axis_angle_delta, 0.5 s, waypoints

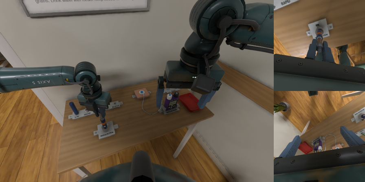R 333 -113 302, 0 0 -100, 0 100 0, 110. L 407 170 137, 1 0 -100, -14 -99 0, 16. Base. Camera 112 3 545, 74 2 -67, 3 -100 0

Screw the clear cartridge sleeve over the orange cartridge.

right position: 0.0 0.0 0.0; rotation: -0.06 0.99 0.13 0.1
left position: 0.0 0.1 -0.2; rotation: 0.00 0.00 -1.00 63.0; gripper: 1.2
base: 0.0 0.0 0.0
